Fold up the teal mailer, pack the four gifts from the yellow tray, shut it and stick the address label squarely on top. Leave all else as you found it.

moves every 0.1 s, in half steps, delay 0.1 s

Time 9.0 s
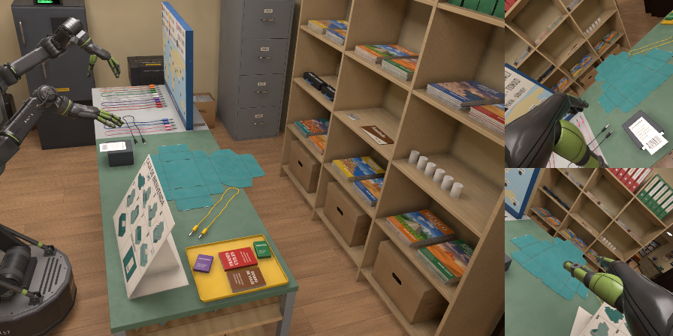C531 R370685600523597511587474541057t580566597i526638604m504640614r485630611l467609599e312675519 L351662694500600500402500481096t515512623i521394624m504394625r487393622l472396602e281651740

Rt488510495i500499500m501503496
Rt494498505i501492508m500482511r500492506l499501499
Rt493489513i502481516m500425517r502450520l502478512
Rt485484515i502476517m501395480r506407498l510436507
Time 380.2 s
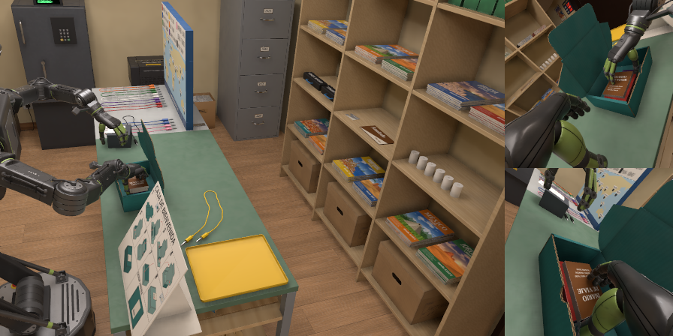C531 R395751613507597523525476594077t515499625i521594626m504588625r487595622l473595607e379692506 L364728660512599490406514530080t515501624i521406626m504406625r488405622l472404607e270693711

Rm500493501 L511510468504534504500
Rm500495501 L518512464506536504500
Rm500496501 L524512463505536502500
Rm500498501 L529512463505536502500
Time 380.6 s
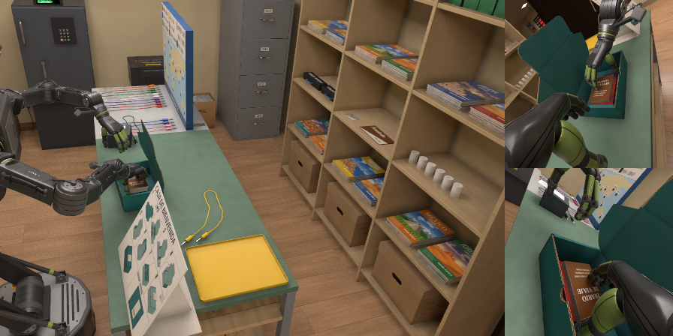C531 R395751613507597523525476594077t515499625i521594626m505588625r487595622l473595607e379692506 L367730653507600493416510554080t515501624i521406626m504406625r488405622l472404607e279695709

Rm499499502 L529512463505534502500
Rm499500502 L528514466505532502500
Rm499500502 L524516472505528502500
Rm499501501 L520524477505522502500
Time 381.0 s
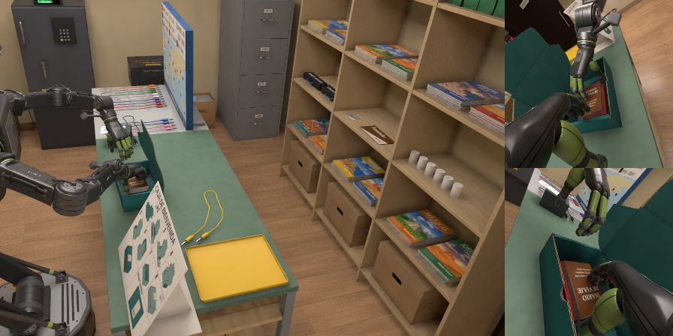C531 R395751613506597523525476594078t515499625i521594626m504589625r487595622l473595607e379692505 L374734646503600495432506573080t515501624i521406626m504406625r488405622l472404607e291698705

Rm499502501 L514536484504518500500
Rm499503501 L505546493503512501500
L500546500500504500500
Rm499504502 L499530503
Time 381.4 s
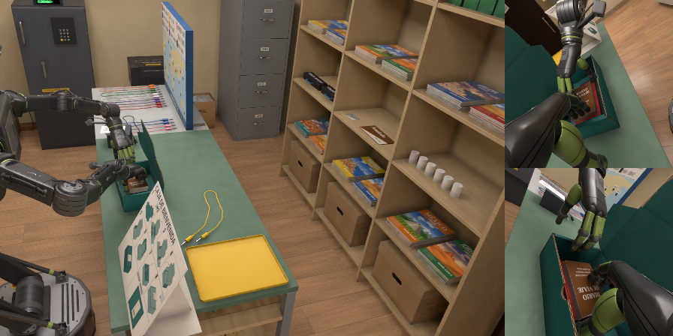C531 R395751613506597523525476594078t515499625i521594626m504590625r487595622l473595607e379692505 L376742643502600498441503581080t515501624i521406626m504406625r488405622l472404607e298702701

hold
Rm499505502 L498500501
hold
Rm499502501
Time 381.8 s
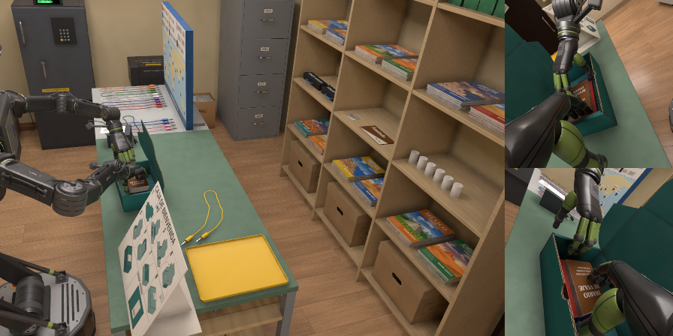C531 R395751613506597523525477594081t515499625i521594626m504595626r487595622l473595607e379692505 L376745644502600497441503581080t515501624i521406626m504406625r488405622l472404607e297703701

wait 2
Rm500497501
hold
R496510497m501495501 L498498501
R496508497m501495500 L497498504
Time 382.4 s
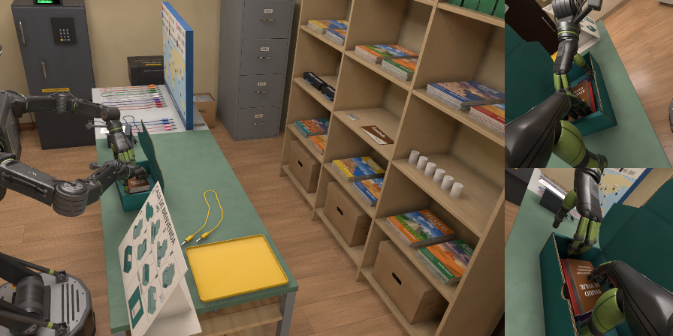C531 R395751613506597522525477594082t515499625i521594626m503598626r487595622l473595607e379692505 L376745644502600497441503581080t515501624i521406626m504406625r488405622l472404607e297703701

R496506497m501494500 L496498506
Ri499500500m501493500 L494498510
R496504496 L491498513
Rm501492501 L491498518
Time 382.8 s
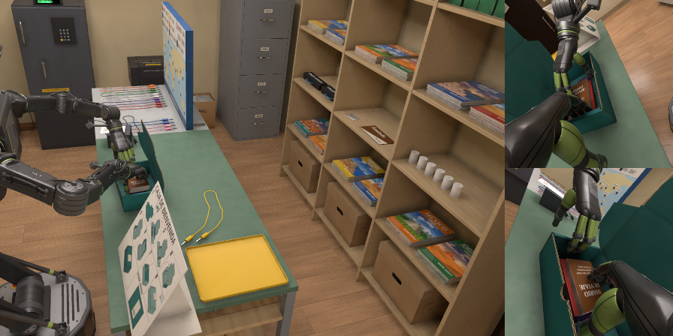C531 R395751613506597522525477594082t515499625i521594626m504597625r487595622l473595607e379692506 L375745646502600497441503581080t515501624i521406626m504406625r488405622l472404607e296703702

L490498521
Rm500491501 L487500524r499502500
Rm499491500 L487500527r499503500
Ri501500500 L487500529r499504500l499503501
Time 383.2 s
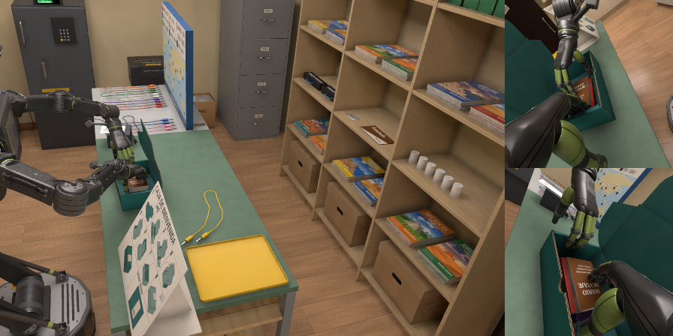C531 R395751612506597522525478594081t515499625i520594626m505596625r487595622l473595607e379692506 L374745649502600497442504581081t515501624i521406626m504405625r488402621l473402606e293703703

L491494522r500505501
L495484512r500505501
L496462502r500506501l499501501e503478505
R498506496 L495432498l500500501
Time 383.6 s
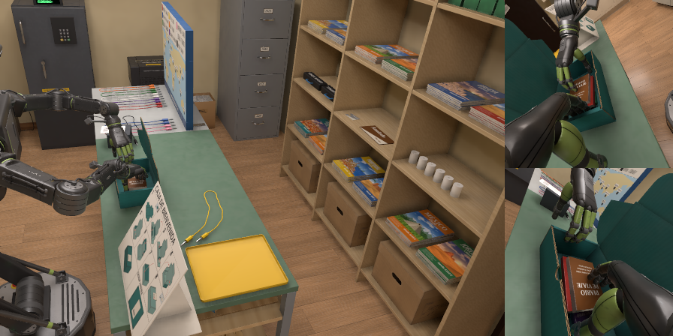C531 R395751613506597522525478594080t515499625i521594626m504593625r487595622l473595607e379692506 L372743653502600497441503581080t515501624i521406626m504405625r487402621l472405607e290702704

Rm499496501 L493430499r500506500
L495462498r500499500l501500500
L499488498r500497500
Rm500497501
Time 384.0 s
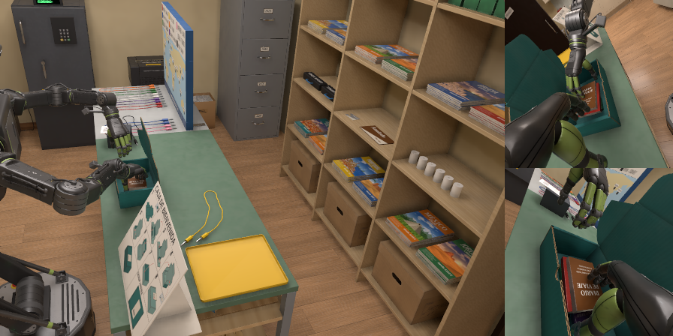C531 R395751613506597522525478594080t515499625i521594626m504593625r487595622l473595607e379692506 L371732653502600497441503581080t515501624i521406626m504405625r487408622l472406607e290697706

hold
Rm500498501
hold
R498506496 L492494506
